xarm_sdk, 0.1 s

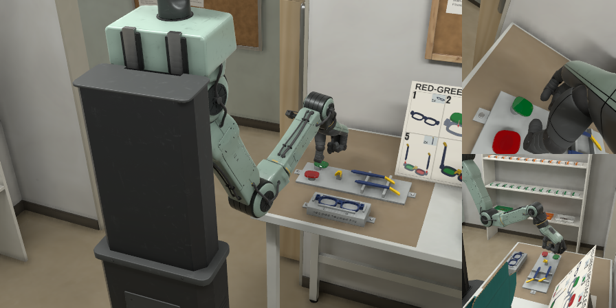R 675 -144 63, -5 3 -100, 97 -22 -6, 24, tips 22 26 128, 22 86 130, 8 52 90, -13 48 80. Base. Camera -936 -525 1078, 78 35 -52, 38 -92 -4
arm.set_servo_cartesian([674.7, -143.5, 63.3, -176.7, -1.0, 77.0])
arm.set_gripper_position(177)
arm.move_thumb(22.4, 26.2, 128.4)
arm.move_index(22.4, 86.3, 130.2)
arm.move_middle(7.8, 52.4, 89.8)
arm.move_ring(-13.5, 48.4, 80.2)
base.move(0.0, 0.0, 0.0)

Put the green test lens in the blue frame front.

arm.set_servo_cartesian([690.5, -129.5, 43.2, -175.2, 0.0, 76.0])
arm.set_gripper_position(179)
arm.move_thumb(22.4, 26.2, 128.5)
arm.move_index(22.2, 86.6, 129.5)
arm.move_middle(7.8, 52.7, 90.3)
arm.move_ring(-13.5, 49.1, 79.7)
